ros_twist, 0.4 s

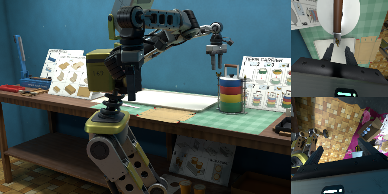R 161 -554 1116, 0 0 -100, 0 -100 0, 110. L 448 437 1018, 0 0 -100, -73 -69 0, 36. Base. Camera 332 -1577 1349, -13 96 -23, 99 13 -5

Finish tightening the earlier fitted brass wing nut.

right_twist: {linear: {x: 0.000, y: 0.000, z: 0.000}, angular: {x: 0.00, y: 0.00, z: 0.00}}
right_gripper: {position: 0.110}
left_twist: {linear: {x: -0.227, y: -0.031, z: 0.076}, angular: {x: 0.00, y: 0.01, z: 0.77}}
left_gripper: {position: 0.036}
cmd_vel: {linear: {x: 0.000, y: 0.000}, angular: {z: 0.000}}
